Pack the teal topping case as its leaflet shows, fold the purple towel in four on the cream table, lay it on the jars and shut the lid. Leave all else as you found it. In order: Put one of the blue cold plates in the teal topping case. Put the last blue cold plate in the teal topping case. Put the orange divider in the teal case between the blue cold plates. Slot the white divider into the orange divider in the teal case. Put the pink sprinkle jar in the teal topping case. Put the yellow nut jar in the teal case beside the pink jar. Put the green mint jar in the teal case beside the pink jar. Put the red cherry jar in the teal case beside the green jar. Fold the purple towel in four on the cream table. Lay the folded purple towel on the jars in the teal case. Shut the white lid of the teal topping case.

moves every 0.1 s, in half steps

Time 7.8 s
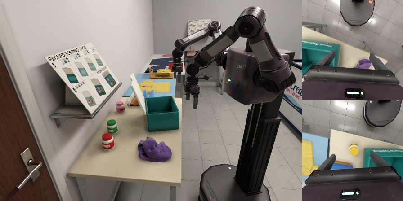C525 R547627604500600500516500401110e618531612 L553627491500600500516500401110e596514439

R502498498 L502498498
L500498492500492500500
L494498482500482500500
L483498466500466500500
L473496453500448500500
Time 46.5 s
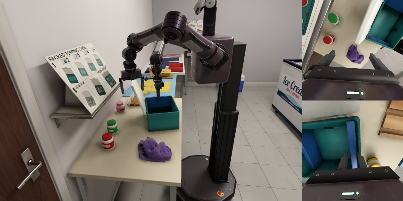C525 R506649572501600494492506599035e525544638 L467604496500600500594500535110e524513449

hold
hold
R502500500
R501510504504500501500
R502522509508500502500
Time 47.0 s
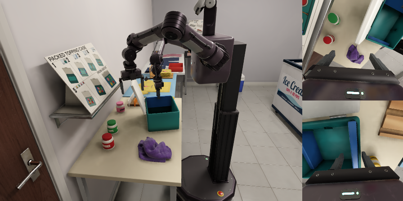C525 R506650572500600495492505600056e524545637 L467604496500600500594500535110e524513449

R502526509508500500500
R500522508508500500500e486518489
R501514504506500501500
hold
hold
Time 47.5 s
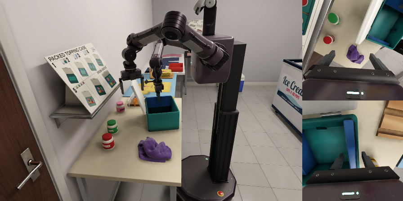C525 R506655574500600501492499600056e521548635 L467604496500600500594500535110e524513449

R502498500500500500460
R502498500500500500460
R502498500500500500460
hold
hold
R502498498500500500460
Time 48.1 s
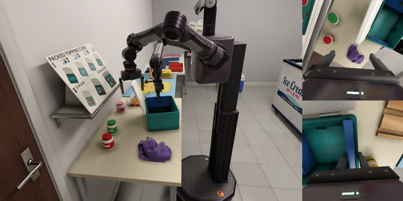C525 R506655575500600501492499600031e522548635 L467604496500600500594500535110e524513449

R501498494498500500469
R503498495500500500500
hold
hold
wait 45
R501508494500500500508
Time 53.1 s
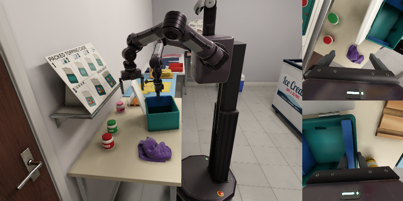C525 R506655575500600501492499600030e522548635 L467604496500600500594500535110e524513449

R503520495
R501538494
R501554494e490542492
R501554494e496550499 Le499502504
R503550497
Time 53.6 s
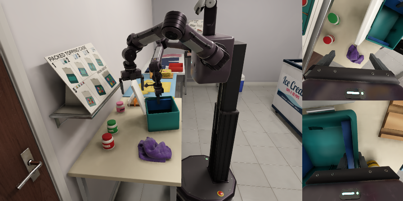C525 R506663574500600500492500600030e521554635 L467604496500600500594500535110e523513449

R505540497
R505532497
R505528497
R505524497502500500512
R504516499
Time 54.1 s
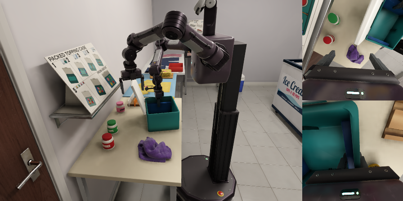C525 R506670574500600500492500600030e520558634 L467604496500600500594500535110e524513449

hold
hold
hold
R502504498
hold
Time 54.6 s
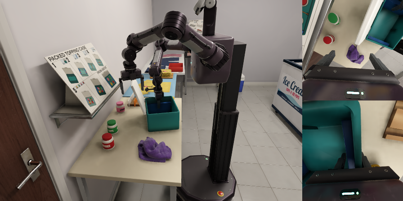C525 R506671574500600501492499600042e519559633 L467604496500600500594500535110e524513449

hold
hold
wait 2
R500500502
hold
hold
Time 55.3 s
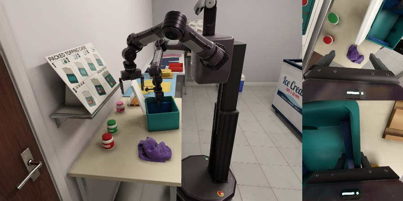C525 R506671574500600501492499600042e519559633 L467604496500600500594500535110e524513449

hold
R502486498
R502468498
R502448500
R502432500
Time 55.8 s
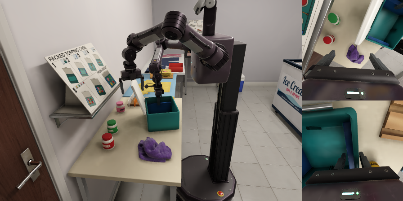C525 R506663575500600501492499600042e521556635 L467604496500600500594500535110e524513449

R502424500
R502426500500502500497
R496430511500514500500e519464516
R489438524500526498500e524468522
R482458537500538498500e528482524
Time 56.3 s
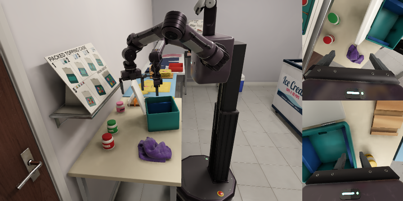C525 R504644578500600500506499600041e527546640 L467604496500600500594500535110e524513449

R477476548500548500500
R472486555500552500497
R467492558500552500500
R460502561500552500497
R454512564502552500500
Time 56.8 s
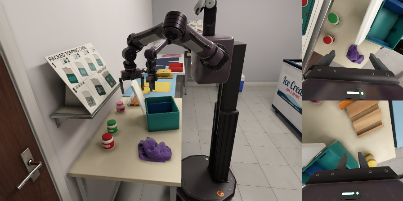C525 R494643594501600500553500585033e536547648 L467604496500600500594500535110e524513449

R446520568502552500497
R442526571500552500500e498508500
R438532571500550500497
R436536568502550500500
R439538565502552502497
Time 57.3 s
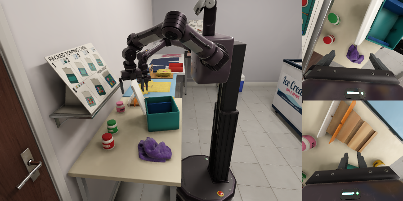C525 R477652614501600500587499550024e535550648 L467604496500600500594500535110e524513449

R443534557502552502500
R446530552502552502500
R450528544500550500500
R452524541500550500500
R458522536502550502500
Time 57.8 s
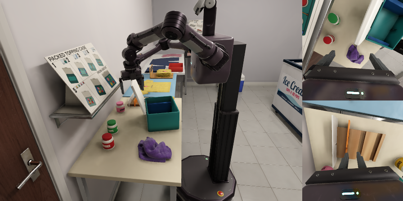C525 R463660627501600499600499507024e528557642 L467604496500600500594500535110e524513449

R469516528502540502500
R479508520500528500500
R490502508500514500500
R500500502
hold
hold
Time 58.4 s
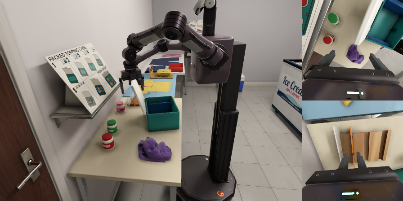C525 R458662632501600500599499485024e524560639 L467604496500600500594500535110e524513449

hold
hold
R503498497
hold
R503496495
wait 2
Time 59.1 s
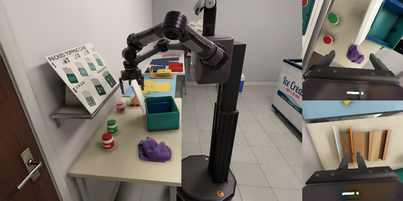C525 R458662631501600500599499485024e524560639 L467604496500600500594500535110e524513449

R504498499500502500500
R504500499
R504508499
R502518498502500502500
R502530498
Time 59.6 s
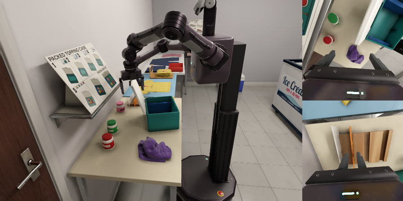C525 R458666631500600500599500484024e524561638 L467604496500600500594500535110e524513449

R502538498e486518481
R504536499
R502524498
hold
R502500498
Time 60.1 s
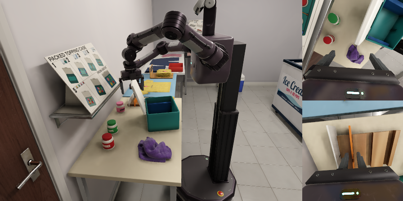C525 R458673632500600500599500484024e523565636 L467604496500600500594500535110e524513449

R504498499500502500475
hold
hold
hold
hold
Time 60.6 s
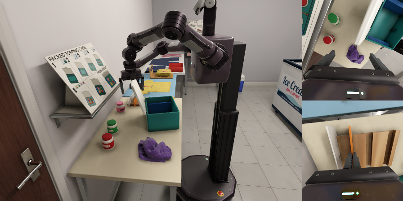C525 R458673632500600500599500483003e523565636 L467604496500600500594500535110e524513449

hold
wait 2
R503484497
R503468497
R504450499500498500500
R509438498500494500500
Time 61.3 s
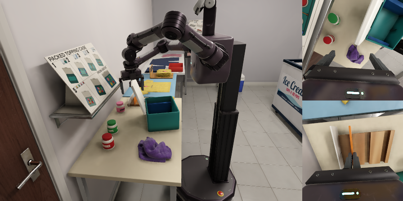C525 R458665632500600500599500485003e524562638 L467604496500600500594500535110e524513449

R523430497500486500500
R536430495500476500500
R547430492500468500500
R553434483500464500500
R555438471500464500500e536466524
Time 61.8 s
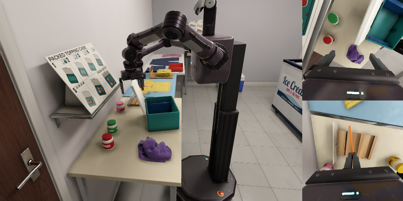C525 R469647629499600500599501511003e535552648 L467604496500600500594500535110e524513449

R555440461500464498500e531472519
R556446449500464498500e524480513
R556452438500464500500e520484510
R556460428500464500500e510476502
R556466418500464498500e497474495
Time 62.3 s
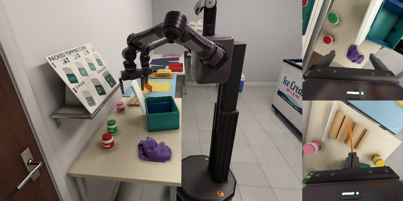C525 R484634613499600500590501545003e543546653 L467604496500600500594500535110e524513449

R554472411500464498500e483480486
R549478404498464500500e476468478
R546484401498464500500e466468470
R542490401500464500500e453476461
R540496398500464498500e444484455
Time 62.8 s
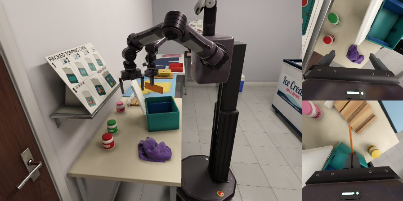C525 R496630587499600500569500572003e536538647 L467604496500600500594500535110e524513449

R536500399500464500500e440486444
R532504400498464500500e440488436
R528506400498464500500e439490430
R525510403500464500500e441496424
R520512406500464500500e445500421
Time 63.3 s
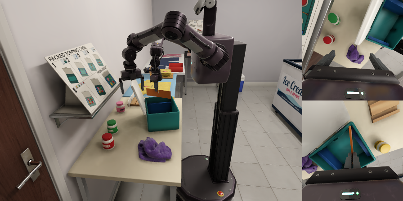C525 R503632560500600501540500592003e520535629 L467604496500600500594500535110e524513449

R517512412498464500500e454502420
R515512419498468500500
R513510441500476500500
R508506465500484502500
R505502485
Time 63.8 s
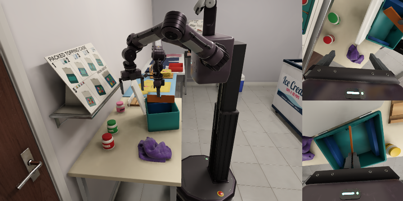C525 R506635544500600500518500598003e511536611 L467604495500600500594500535110e524513449

R503500497498498500500
hold
hold
hold
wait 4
R502500502
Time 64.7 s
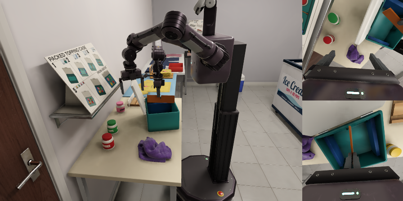C525 R506635543500600500517500598003e511536611 L467604496500600500594500535110e524513449

hold
hold
hold
R502510500502498500500
R502524502502496500500
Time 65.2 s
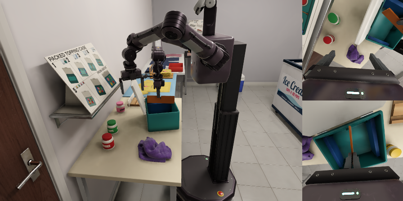C525 R506637544500600500516500599003e510537611 L467604496500600500594500535110e524513449

R502538502500490500500
R502548500500482500500
R502554500500476500500
R502554500500474500500
R502546500500478502500e493518486
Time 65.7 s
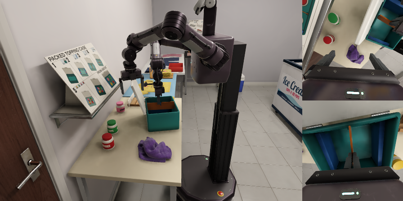C525 R506651544500600501497499600003e508544607 L467604496500600500594500535110e524513449

R502534500500484502500
R502524500
R502518500
R502516500
R502516502
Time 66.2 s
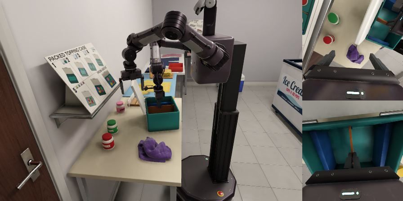C525 R506658544500600501492499600003e507547605 L467604496500600500594500535110e524513449

R502518502
R504522501
R503528503
R502532502
R502534502500500500500
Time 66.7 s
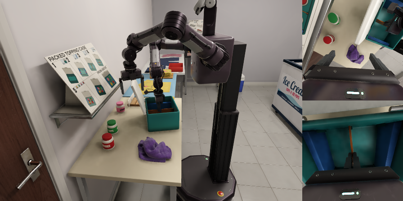C525 R506665544500600500492500600003e506552604 L467604495500600500594500535110e524513449

R503534503
R502528502
R502524502
R502518502
R504512501
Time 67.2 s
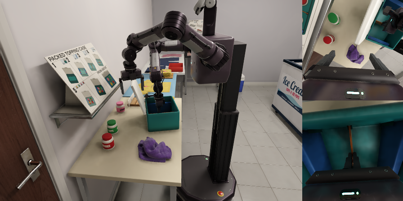C525 R506672544500600500492500600003e506557603 L467604496500600500594500535110e524513449

hold
hold
R502502502500500500513
hold
hold
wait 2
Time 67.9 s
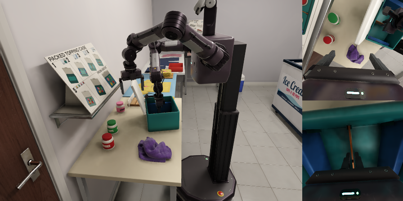C525 R506673544500600500492500600016e506557603 L467604496500600500594500535110e524513449

hold
R502494500
R502484498
R502470500
R502448500e503466507
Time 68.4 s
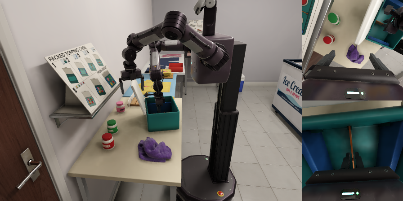C525 R506668544500600500492500600016e506556603 L467604496500600500594500535110e524513449

R502432500e505452507
R502424500
R502422500500500500508
R501426513500504500500
R498434530500512500500
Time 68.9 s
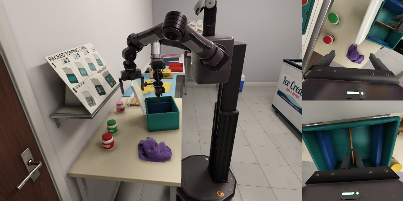C525 R505648546500600500495500600016e508543608 L467604495500600500594500535110e524513449

R489452563500526500500
R482470594500538500500
R473486609500544498500e548492590
R464496611500546498500
R455502607502546500500
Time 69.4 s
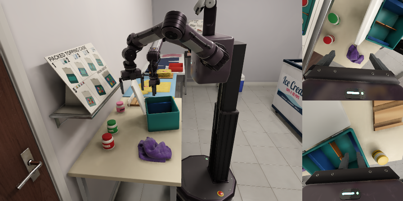C525 R498642572500600500532500595024e520539631 L467604496500600500594500535110e524513449

R451508604502546500500
R444514598502546500500
R439520595500548500500e523516527
R435524592500550500500e511516515
R432524588502550500500
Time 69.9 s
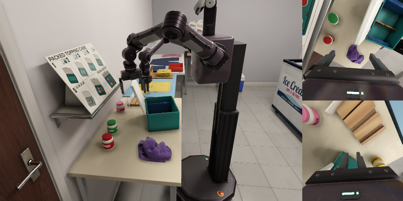C525 R481648599501600500571500570024e529543642 L467604496500600500594500535110e524513449

R431526583502552500500e494532501
R430526579502552502500e484536490
R433528576502552502500
R432526569502552502500
R433526565500552500500
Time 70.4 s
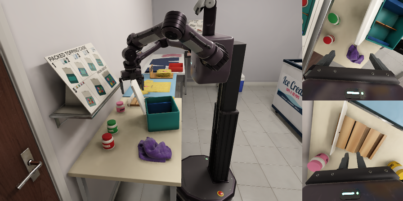C525 R461656620501600500596499528024e526551640 L467604496500600500594500535110e524513449

R434526561500552500500
R438524558502550502500
R444520553502546502500
R459514540502534500500
R477508524502522500500
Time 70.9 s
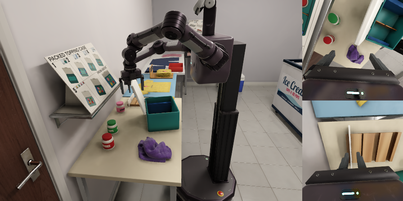C525 R446662634501600500599499488024e515562627 L467604496500600500594500535110e524513449

R490502510502510502500
R499498504
hold
R504496499500500500500
hold
